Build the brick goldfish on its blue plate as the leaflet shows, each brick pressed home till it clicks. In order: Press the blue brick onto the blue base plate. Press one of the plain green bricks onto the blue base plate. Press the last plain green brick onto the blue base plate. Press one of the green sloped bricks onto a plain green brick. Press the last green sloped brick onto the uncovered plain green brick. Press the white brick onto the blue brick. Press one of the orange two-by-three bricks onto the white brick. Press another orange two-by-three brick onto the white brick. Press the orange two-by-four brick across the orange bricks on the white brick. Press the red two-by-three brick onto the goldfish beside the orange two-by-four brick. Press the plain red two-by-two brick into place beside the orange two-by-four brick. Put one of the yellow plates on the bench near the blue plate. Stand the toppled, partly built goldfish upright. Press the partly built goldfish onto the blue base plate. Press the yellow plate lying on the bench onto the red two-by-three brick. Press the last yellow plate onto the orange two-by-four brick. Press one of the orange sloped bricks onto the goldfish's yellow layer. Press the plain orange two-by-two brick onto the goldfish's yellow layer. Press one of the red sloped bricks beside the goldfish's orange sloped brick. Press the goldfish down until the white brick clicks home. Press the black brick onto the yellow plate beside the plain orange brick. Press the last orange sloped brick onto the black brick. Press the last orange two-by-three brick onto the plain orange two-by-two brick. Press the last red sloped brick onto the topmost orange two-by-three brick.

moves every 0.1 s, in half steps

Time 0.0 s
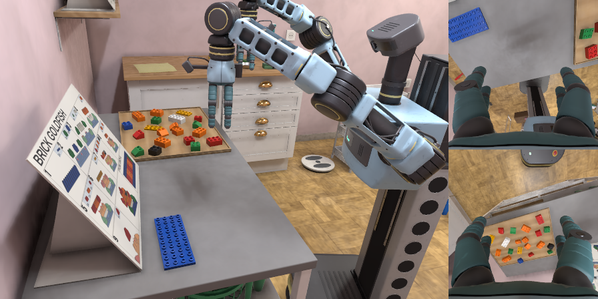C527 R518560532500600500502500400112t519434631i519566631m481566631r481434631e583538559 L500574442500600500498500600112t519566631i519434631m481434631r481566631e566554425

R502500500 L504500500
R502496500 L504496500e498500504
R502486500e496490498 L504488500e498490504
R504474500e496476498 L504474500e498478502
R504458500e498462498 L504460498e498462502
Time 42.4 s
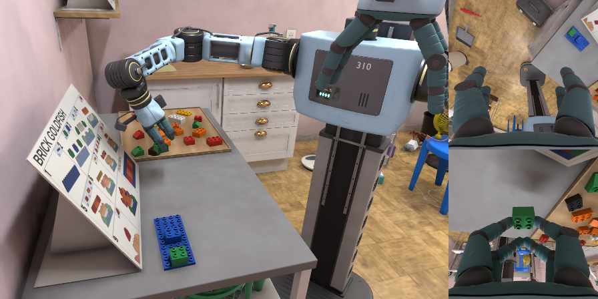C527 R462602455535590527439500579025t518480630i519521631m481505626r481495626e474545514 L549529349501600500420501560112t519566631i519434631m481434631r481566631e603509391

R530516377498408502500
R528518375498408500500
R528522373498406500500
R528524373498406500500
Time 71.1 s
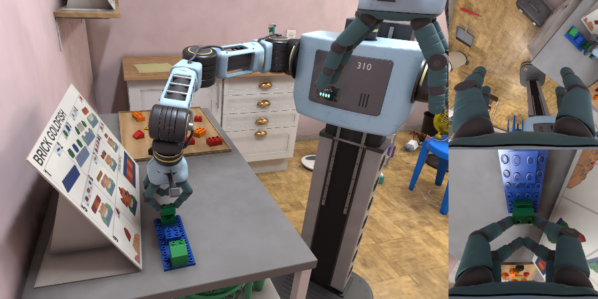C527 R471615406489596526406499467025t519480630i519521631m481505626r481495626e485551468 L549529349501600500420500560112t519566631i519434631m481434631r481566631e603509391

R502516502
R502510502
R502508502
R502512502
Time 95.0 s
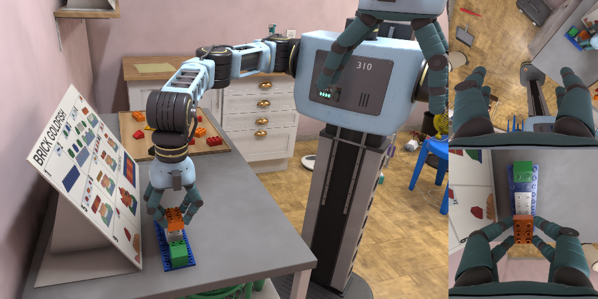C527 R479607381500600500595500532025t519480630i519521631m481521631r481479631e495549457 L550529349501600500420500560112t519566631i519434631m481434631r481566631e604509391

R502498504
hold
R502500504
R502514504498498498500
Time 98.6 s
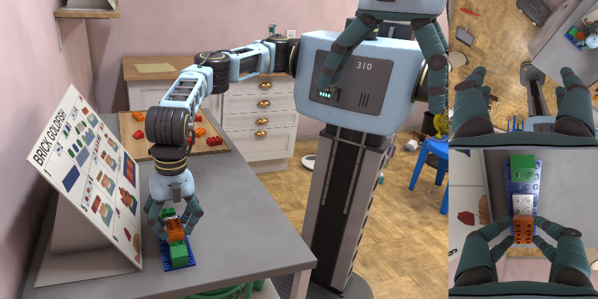C527 R479614382502600499594499533032t519476630i519524631m481524631r481476631e494552458 L550529349501600500420500560112t519566631i519434631m481434631r481566631e604509391

R502476506t500492501i500507500m500508500r500492500
R499450518500498500500t500495501i500505500m500505500r500495500
R493428536500494500500
R483422580500488500500
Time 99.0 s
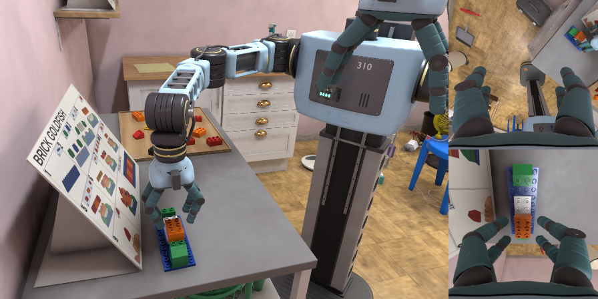C527 R478607384502600498594499534044t519470631i519530631m481530631r481470631e492550460 L550529349500600500420500560112t519566631i519434631m481434631r481566631e604509391

R472430625500482500500e414460623
R463446663502478500500
R458462685502474500500
R460476693502474500500
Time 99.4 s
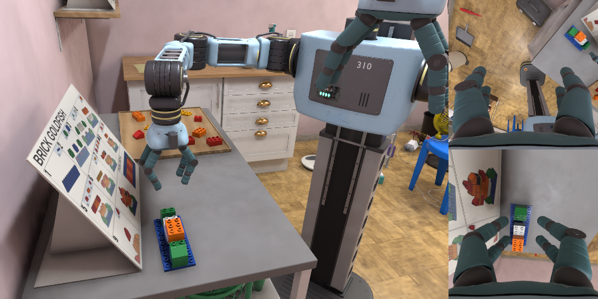C527 R472599407501600498589500545044t519470631i519530631m481530631r481470631e478544482 L549529349501600500420500560112t519566631i519434631m481434631r481566631e604509391

R460486695502472498500
R460492693504472498500
R460498693504472498500
R458502693504472498500
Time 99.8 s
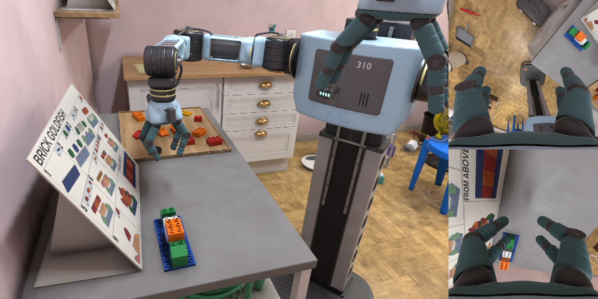C527 R465597437501600498582500557044t519470631i519530631m481530631r481470631e473545511 L549529349501600500420500560112t519566631i519434631m481434631r481566631e604509391

R458504695504472500500
R458506695504472500500
R460508695504472500500
R460510693502474500500
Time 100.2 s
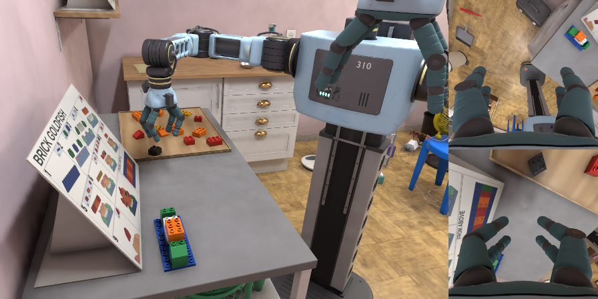C527 R458598466501600499573500569044t519470631i519530631m481530631r481470631e480547537 L549529349501600500420500560112t519566631i519434631m481434631r481566631e604509391

R458512693502474500500e588516629
R458514693502472500500e594518613
R458516695504472500500e593520597
R458518695502472500500e593518583
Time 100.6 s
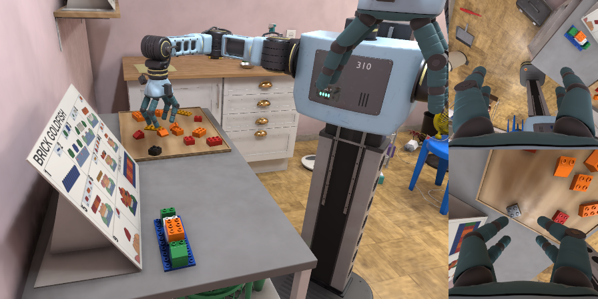C527 R451601495501600499562500578044t519470631i519530631m481530631r481470631e494550556 L550529349501600500420500560112t519566631i519434631m481434631r481566631e603509391

R458520695502472500500e588514569
R458520693502472500500e578508555
R458522695502474502500e567504542
R458524695504474502500e557506532
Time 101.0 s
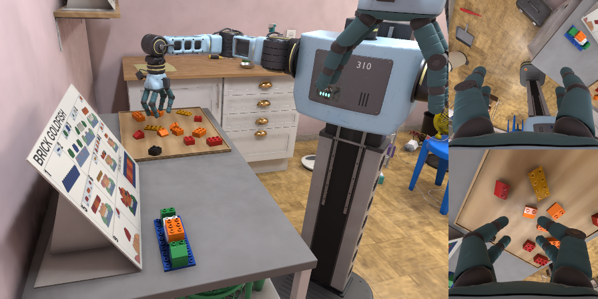C527 R444604524501600499550501586044t519470631i519530631m481530631r481470631e507552566 L550529349501600500420500560112t519566631i519434631m481434631r481566631e603509391

R458524695502474502500
R458526695502472502500
R458530693502472502500
R462532681504474502500e492504496
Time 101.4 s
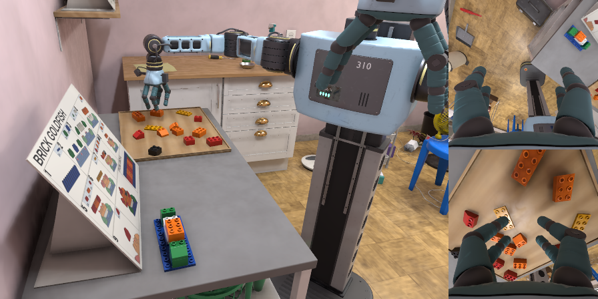C527 R437608553501600498537501593044t519470631i519530631m481530631r481470631e512552569 L550529349501600500420500560112t519566631i519434631m481434631r481566631e603509391

R465532661504478504500 Le496502502
R474530627504484504500
R483528592504488502500
R490518556
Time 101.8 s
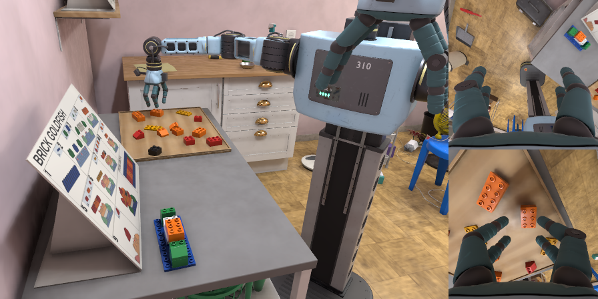C527 R433613572501600499529501596044t519470631i519530631m481530631r481470631e509553567 L549529349501600500420500560112t519566631i519434631m481434631r481566631e603509391

R497510530
R500502512502498502500
R502500506
hold
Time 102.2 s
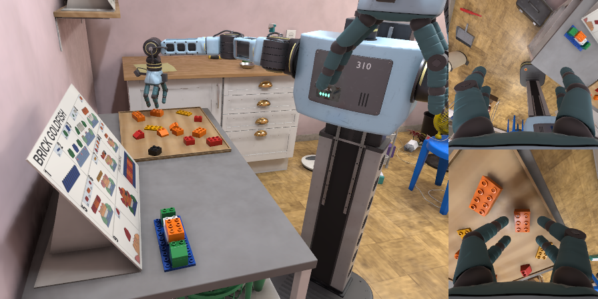C527 R432614575500600500528500596044t519470631i519530631m481530631r481470631e508553567 L550529349501600500420500560112t519566631i519434631m481434631r481566631e603509391

hold
R502516500t500501500i500499500m500499500r500501500
R500532498t500505499i500493499m500493499r500507499
R500544496t500501500i500499500m500499500r500501500
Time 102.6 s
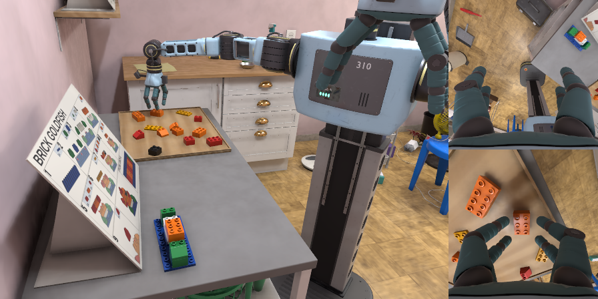C527 R432617575500600500528500596038t519472631i519527630m481527631r481473631e508554566 L550529349501600500420500560112t519566631i519434631m481434631r481566631e603509391

R500544498t500506499i500491499m500491499r500509499
R502534498t500499501i500502501m500502501r500499501
R504522500
hold
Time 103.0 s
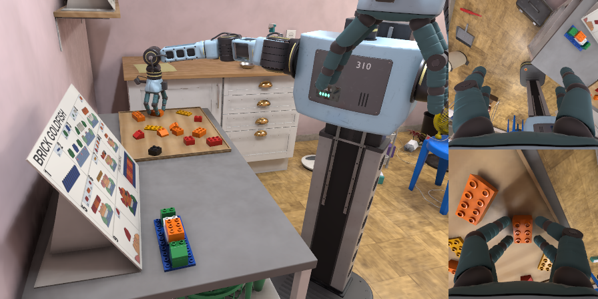C527 R432623574500600500528500596038t519472631i519527631m481527631r481474631e507555566 L549529349501600500420500560112t519566631i519434631m481434631r481566631e603509391

Rt500499500m500502500
hold
hold
Rt500507500i500494500m500493500r500507500
Rt500504499i500497499m500497499r500504499
